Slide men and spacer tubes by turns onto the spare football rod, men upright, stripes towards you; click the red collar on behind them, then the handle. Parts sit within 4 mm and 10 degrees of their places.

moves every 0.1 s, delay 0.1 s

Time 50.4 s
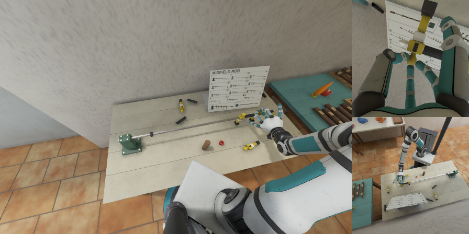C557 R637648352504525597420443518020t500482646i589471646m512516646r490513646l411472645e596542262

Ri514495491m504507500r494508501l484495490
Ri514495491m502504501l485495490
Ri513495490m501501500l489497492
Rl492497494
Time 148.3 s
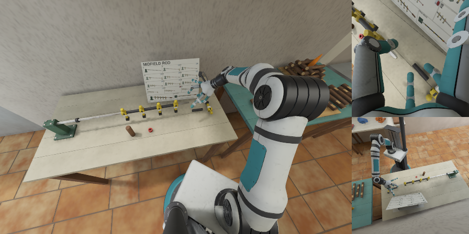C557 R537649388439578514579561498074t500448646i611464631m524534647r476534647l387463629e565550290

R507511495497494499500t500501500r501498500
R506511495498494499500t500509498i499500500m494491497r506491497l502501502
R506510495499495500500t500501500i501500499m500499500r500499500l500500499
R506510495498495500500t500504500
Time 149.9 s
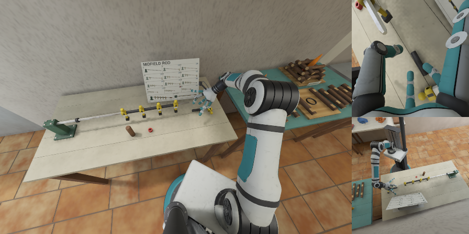C557 R544666382440580491579560512060t500462647i611464631m523531646r478530647l388464629e569563301

R500501499
R500500499
hold
hold
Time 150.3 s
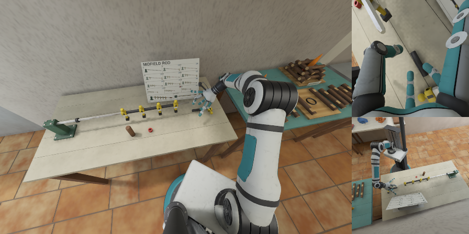C557 R544667382441580491579560512060t500462647i611464631m523531646r478530647l388464629e569563302

R498510498
R496522498
R495526499
R496521499
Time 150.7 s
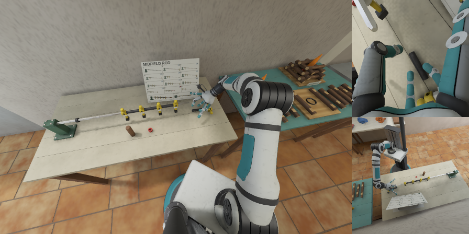C557 R543672382441580491579560512060t500462647i611464631m523531646r478530647l388464629e569565303

R498512499
hold
hold
R500498498
Rt500503499i502499498m499499500r502498499
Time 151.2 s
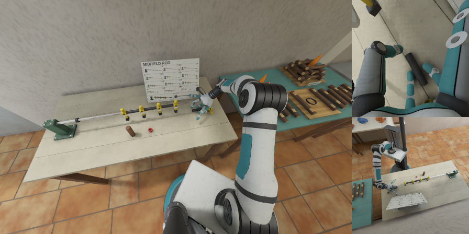C557 R542678382441580491579560513060t500462647i611464631m523531646r478530647l388464629e568568305

R501499499t500506499m497496500r504495499
R502500499t500509500m495493500r506492500
R502501499t500511500m494491500r506491500
R502500499t500511500m493491500r507491500
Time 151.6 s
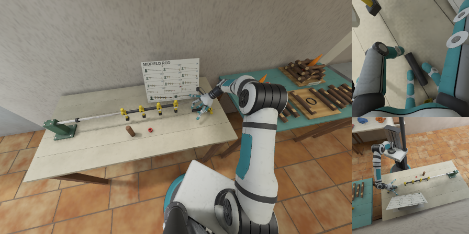C557 R542678382441580491579560512050t500467646i611464631m520528646r481527646l388464629e569568305

R502500499t500511500m493490500r507491500
Rt500505500m500501500r500500499
Rt500504500r500502499
Rt500501499m496498498r504498498
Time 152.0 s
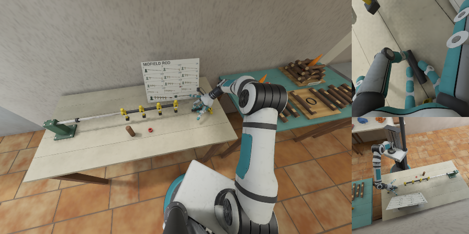C557 R543679382441580491579560512030t500480647i611464631m517519648r485518648l388464629e569568306

Rt500504497i499500501m493493497r506493497l502501502
Rt500507495i495502504m491490495r508490495l504501504
Ri493502506m492492496r508492496l506502505
Ri493502506l506502505
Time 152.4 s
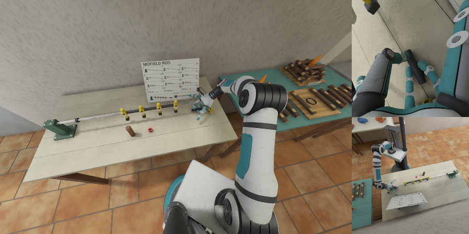C557 R543679382441580491579560512024t500484644i610464632m516517646r485515646l389464630e569568306

Ri494502505l506502505
R500497499t500501500i495502504l506502505
R501486498501502501500i496501503m492497497l506502504
R503475497501507501500l506502504
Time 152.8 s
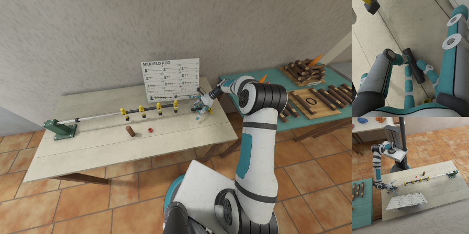C557 R543678382441580491579560512018t500488642i602467638m516514645r486511645l396466636e569568305

R505472495500517503500t500501500l506502504
R505476495498526506500m492497497l507502504
R505480495496531508500r508498497l507502504
R505483495494532508500l507502504
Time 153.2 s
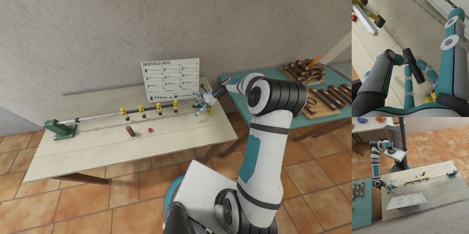C557 R544668381436577505577564494018t500489642i600467640m516514645r485511645l403468641e570559298

R505485495494533507500l506502503
R504486495494534507500m492497497
R504486495494534506500
R504487495494534506500
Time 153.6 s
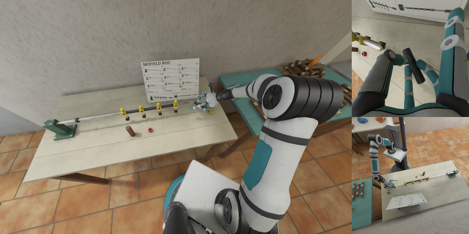C557 R546662381437571530556569455017t500489642i600467640m516514645r486511645l410471645e570549288

R504489496495534505500
R503490497495534503500
R503490498495534502500
R502491498495534502500
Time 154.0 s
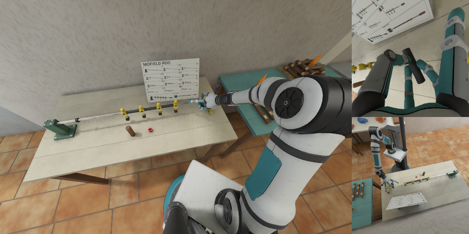C557 R547658380450570550525568431017t500489642i600467640m516513645r486511645l411471645e566540277

R502493499495534501500
R501493499495534500500
R500494501496535499500
R499495502496535498500
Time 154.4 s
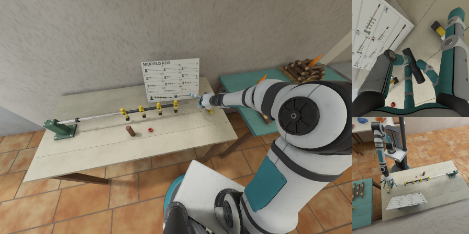C557 R549655381481574564481561423017t500489642i600467640m516513645r486511644l411471645e560536268

R498497502495534497500
R497497502494534497500
R497498503494535497500
R496498504494535497500
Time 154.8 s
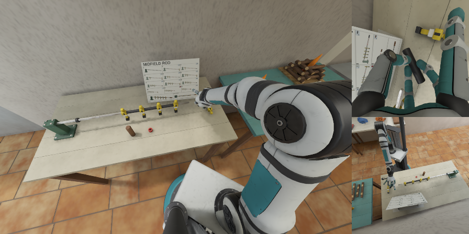C557 R550654382516579559446557438017t500489642i600467640m516513645r486511644l411471645e553536269

R495498504494534497500
R494499504494533497500
R493500503495531498500
R491500502495527499500
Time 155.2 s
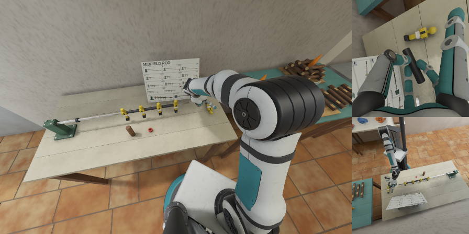C557 R549653382541582539425555463017t500489642i600467640m516513645r486511644l411471645e545543280

R488499500496518499500
R486499499497509499500
R491499498
R498499498500501500500
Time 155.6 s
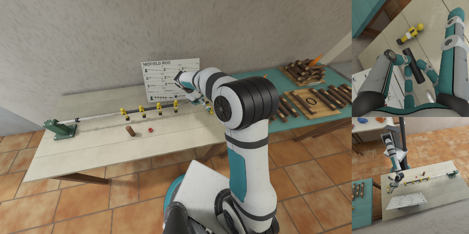C557 R544654382552583517417555487017t500489642i600467640m516513645r486511644l411471645e540550287

R501499499
hold
hold
hold
R493499498498497498500
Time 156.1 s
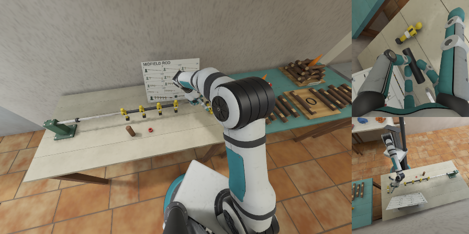C557 R543654382553583516417555487017t500489642i600467640m516513645r486511644l411471645e539551288

R486499497497494497500
R485499496498495497500
R488499496499498499500
R486499495
